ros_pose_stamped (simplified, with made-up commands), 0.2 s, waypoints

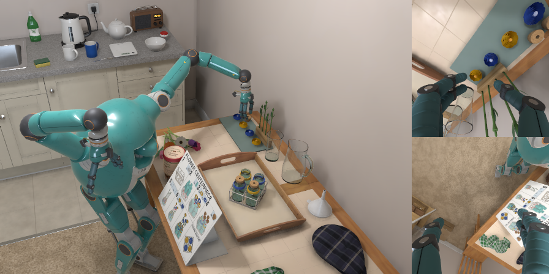R 283 -429 505, 0 0 -100, 0 100 0, 126, tips 0 -75 146, 12 74 147, -12 74 147. L 397 636 186, 16 1 -99, 10 99 3, 47, tips 0 33 145, 12 -32 147, -12 -32 147. Base. Camera 1044 -1218 1454, -35 72 -59, 89 46 2
right_pose: {position: {x: 0.2826, y: -0.4285, z: 0.5054}, orientation: {x: 0.000, y: 1.000, z: 0.001, w: 0.001}}
right_gripper: {position: 0.1261}
right_thumb: {thumb_x: 0.0000, thumb_y: -0.0749, thumb_z: 0.1456}
right_index: {index_x: 0.0115, index_y: 0.0736, index_z: 0.1467}
right_middle: {middle_x: -0.0115, middle_y: 0.0736, middle_z: 0.1467}
left_pose: {position: {x: 0.3965, y: 0.6358, z: 0.1856}, orientation: {x: 0.049, y: 0.995, z: 0.011, w: 0.082}}
left_gripper: {position: 0.0471}
left_thumb: {thumb_x: 0.0000, thumb_y: 0.0325, thumb_z: 0.1452}
left_index: {index_x: 0.0115, index_y: -0.0316, index_z: 0.1465}
left_middle: {middle_x: -0.0115, middle_y: -0.0317, middle_z: 0.1467}
base: {forward: 0.0000, left: 0.0000, turn_left: 0.000}

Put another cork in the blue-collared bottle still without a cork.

right_pose: {position: {x: 0.2827, y: -0.4284, z: 0.5054}, orientation: {x: 0.000, y: 1.000, z: 0.000, w: 0.001}}
left_pose: {position: {x: 0.3797, y: 0.6861, z: 0.1707}, orientation: {x: 0.033, y: 0.996, z: 0.022, w: 0.084}}
left_gripper: {position: 0.0474}
left_thumb: {thumb_x: 0.0000, thumb_y: 0.0327, thumb_z: 0.1452}
left_index: {index_x: 0.0115, index_y: -0.0318, index_z: 0.1465}
left_middle: {middle_x: -0.0115, middle_y: -0.0316, middle_z: 0.1467}
